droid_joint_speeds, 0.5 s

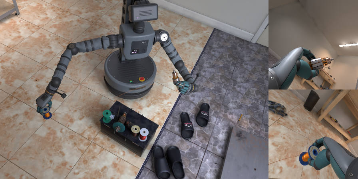R joints -41 85 26 64 62 -41 46, 345 -691 280, 3 -9 -100, 53 -84 10, 27, tips 16 24 123, 24 70 125, 6 64 125, -10 43 55, -22 42 50. L joints 29 33 -14 74 159 -70 -21, 459 146 506, -34 -89 31, -84 14 -53, 34, tips 15 -21 125, 23 -71 125, 6 -69 125, -10 -43 56, -22 -42 51. Torso joints 115. Camera 1254 -508 1595, -57 26 -78, 29 95 11

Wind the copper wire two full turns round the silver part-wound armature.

[-0.04, -0.07, 0.12, 0.25, -0.08, -0.42, 0.03, 0.87, -0.002, -0.001, 0.001, 0.000, 0.000, 0.000, 0.000, 0.000, 0.000, 0.000, 0.000, 0.000, 0.000, 0.000, 0.000, -0.06, -0.42, 0.47, -0.04, -0.39, 0.30, 0.07, 0.79, 0.002, 0.000, -0.001, 0.000, 0.000, 0.000, 0.000, 0.000, 0.000, 0.000, 0.000, 0.000, 0.000, 0.000, 0.000, -0.002]
